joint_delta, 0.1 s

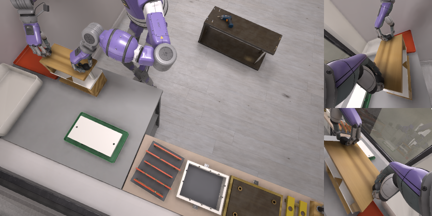R joints 96 44 -73 109 68 -64 19, 515 -68 991, -1 -1 -100, 71 70 -2, 22, tips 16 30 124, 22 66 125, 4 67 126, -13 61 121. L joints 78 60 -55 131 60 -72 32, 439 142 992, -1 1 -100, -84 54 1, 22, tips 16 -28 124, 22 -64 126, 4 -66 126, -13 -59 122. Torso joints 449. Base. Camera 557 739 1721, -28 -22 -94, -68 73 3

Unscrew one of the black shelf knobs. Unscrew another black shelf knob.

R501478524384728490091485t501517495i499489497m501492498r500500500 L506423483544343296814485t501483495i499512496m501508498r500500500 B500500500
